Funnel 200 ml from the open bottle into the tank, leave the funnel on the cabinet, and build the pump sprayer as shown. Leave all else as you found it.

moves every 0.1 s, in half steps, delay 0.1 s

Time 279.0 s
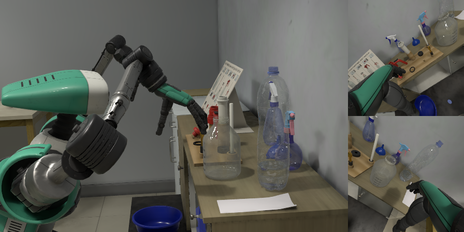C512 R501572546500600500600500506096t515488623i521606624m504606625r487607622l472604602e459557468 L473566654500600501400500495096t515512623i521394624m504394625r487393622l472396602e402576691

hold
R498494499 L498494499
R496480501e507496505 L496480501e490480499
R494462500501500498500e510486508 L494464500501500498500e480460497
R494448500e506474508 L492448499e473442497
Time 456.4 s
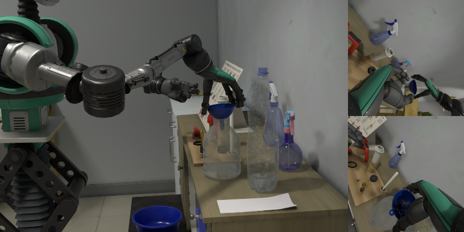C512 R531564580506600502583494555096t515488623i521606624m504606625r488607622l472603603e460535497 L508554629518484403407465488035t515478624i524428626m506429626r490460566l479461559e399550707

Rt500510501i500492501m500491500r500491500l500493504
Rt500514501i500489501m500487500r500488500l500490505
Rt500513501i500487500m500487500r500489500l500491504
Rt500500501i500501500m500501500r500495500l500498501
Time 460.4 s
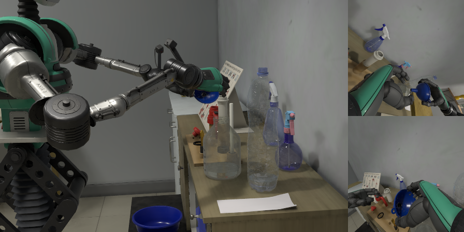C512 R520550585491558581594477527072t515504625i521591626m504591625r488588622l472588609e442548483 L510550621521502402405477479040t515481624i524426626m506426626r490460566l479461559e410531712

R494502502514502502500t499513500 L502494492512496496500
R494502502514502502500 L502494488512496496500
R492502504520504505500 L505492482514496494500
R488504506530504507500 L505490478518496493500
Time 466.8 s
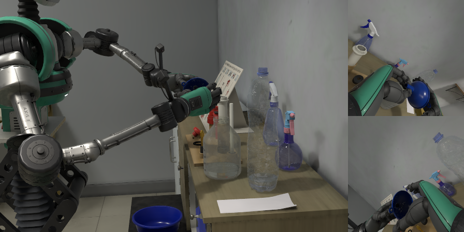C512 R514551583495500600598483505096t515488623i521606624m504606625r488607621l472603603e422572492 L513551603522513403404486476005t515464624i524442626m506446625r490457556l478458551e429517706

R500512454502522504500 Li498510496m499504498
R499518474504532504500 L502498500
R496520488504536504500 L520486507506502490500
R492522490504536504500 L538472513513504480500
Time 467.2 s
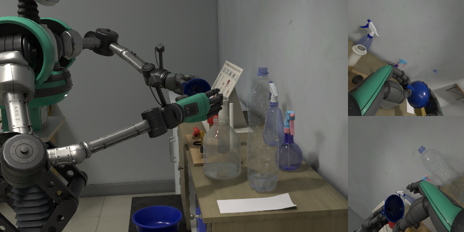C512 R515554574513499599598486487096t515488623i521606624m504606625r488607621l472605602e415570486 L513551603522513403404486477005t515464624i524442625m506447624r490457556l478458551e429517706

R490526488504536504500 L553462518519506475500
R490534486502538506500 L559460518521506473500
R490542486502538508500 L559458518525506473500
R486552488502538506500 L557460518527506473500
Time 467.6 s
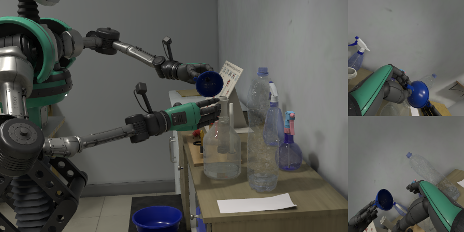C512 R514560571539498592592490461096t515488623i521606624m504606625r488607621l472605602e416560476 L524544607521523405402507480005t515464624i524442625m506447624r490457556l478458551e431516704

R484560489502538506500 L553462518529506475500t502486495m500502499
R486570490502538506500 L552470516531506477500
R488582492502538506500 L550474514531506479500
R490592494504538504500 L550480510533504483500
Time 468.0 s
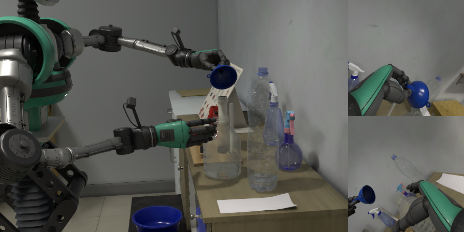C512 R512573568562499578578495438096t515488623i521606624m504606625r488607621l472605602e411566481 L535537611522540411404527489004t515463624i524442625m506446625r490457556l478458551e435514702

R492598498506536504500e482556565 L548486510535504485500
R494596498506534504500 L546488510537502485500
R498580500504528504500 L544496509536502489500
R498560500502520502500 L542498507536500491500
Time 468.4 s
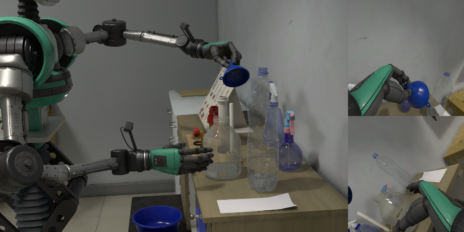C512 R511593566580499560560499420096t515488623i521606624m504606625r488607621l472605602e407577493 L545536613524559423407538500004t515463624i524442625m506446625r490457556l478458551e440508697

R500534500502512502500 L540506505536500493500
L538508503538498493500
L536516501540496497500
L534516499538496497500
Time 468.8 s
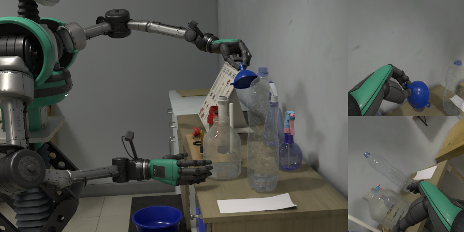C512 R511599566584500554554501416096t515488623i521606624m504606625r488607621l472605602e406581500 L553538615526576441409540510004t515463624i524442625m506446625r490457556l478458551e446499689

L532520499538494499500
L528524497538494501500e520458435
L524526493540492501500e520466433
L520532491538492503500t502487496i498511496
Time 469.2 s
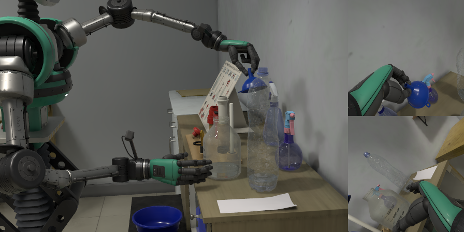C512 R511599566584500554554501416096t515488623i521606624m504606625r488607621l472605602e406581500 L560543616527589465408535518004t515463624i524442625m506446625r490457556l478458551e451489677

L516534487538492503500e520484431
L513542484536492505500e520498435
L510558486526492503500e524522455
L510576492516494503500e523546479
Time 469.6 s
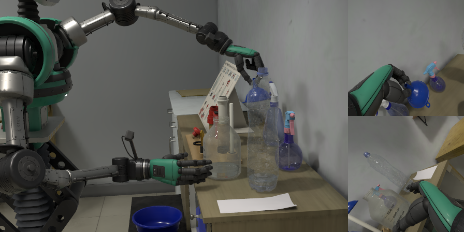C512 R511599566584500554554501416096t515488623i521606624m504606625r488607621l472605602e406581500 L563551615525596490406527520004t514464624i524442625m506446625r490457556l478458551e455486664

L510588498e524566497
L510592500502500500500e520574505
Re500498500 L510590500e516580509
L508586500e512576502
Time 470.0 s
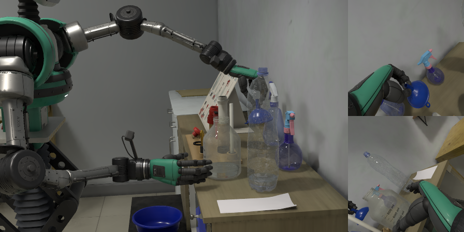C512 R511599566584500554554501416096t515488623i521606624m504606625r488607621l472605602e406581500 L565569614524597495405525520004t514464624i524442625m506446625r490457556l478458551e460499662

L504576500e508570502
L502562498e504558500
L502556500
L502552500
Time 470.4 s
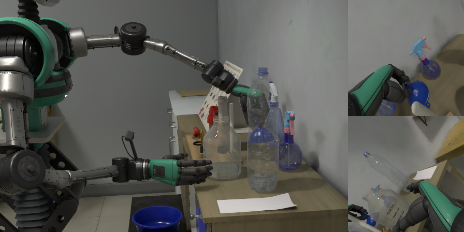C512 R511599566584500554554501416096t515488623i521606624m504606625r488607621l472605602e406581500 L566584614524597495405525520004t514464624i524442625m506446625r490457556l478458551e462513662

L500552500
L500546502
L500528500
Lt503487496i498511496m501502500
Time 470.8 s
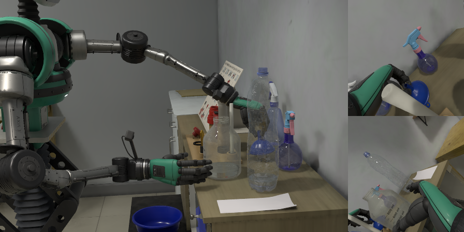C512 R511599566584500554554501416096t515488623i521606624m504606625r488607621l472605602e406581500 L566595615524597495405525520004t514464624i524442625m506446625r490457556l478458551e463520660

L500498500
hold
hold
hold
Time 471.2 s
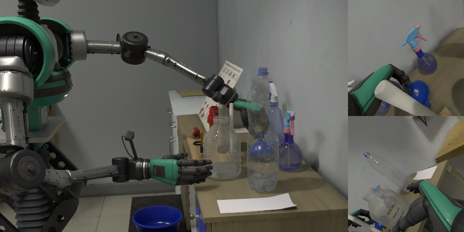C512 R511599566584500554554501416096t515488623i521606624m504606625r488607621l472605602e406581500 L566595614525597495405525520005t515464624i525443625m507446626r490457556l478458551e463521659

L500512500
L500524500
L500526500
L500518500t502490497i498509497
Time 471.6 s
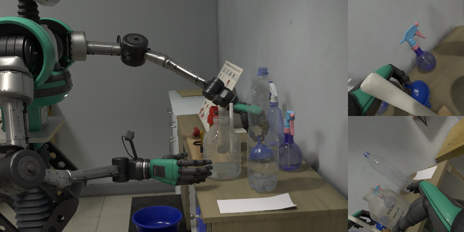C512 R511599566584500554554501416096t515488623i521606624m504606625r488607621l472605602e406581500 L566598614524597495405525520005t515464624i525443625m507446626r490457556l478458551e463523659

Lt501497499i499503499m500501500
Lt500501500i500499500m500499500
L500500500t500502500i500499500m500499500
Lt500502500i500498500m500498500
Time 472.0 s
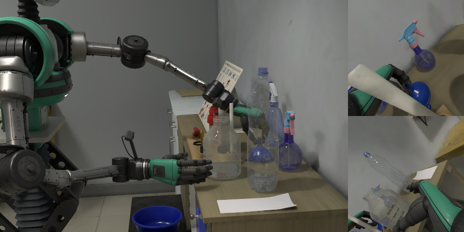C512 R511599566584500554554501416096t515488623i521606624m504606625r488607621l472605602e406581500 L566600615525597495405525520007t515465624i525441626m507445626r490457556l478458551e463525658

Lt500502500i500498500m500497500
Lt500505500i500495500m500492500r500501501l500501501
Lt500510500i499490500m500487500r500501502l500500503
Lt500511500i499489500m500486500r500502506l500501504
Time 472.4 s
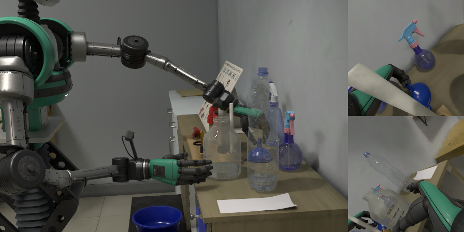C512 R511599566584500554554501416096t515488623i521606624m504606625r488607621l472605602e406581500 L566600615525597495405525520013t515468624i525438626m507442626r490457556l478458551e463525658

Li499493500r500501504
Lr500501507l501502505
Lr500501505l501502503
Ll501501503
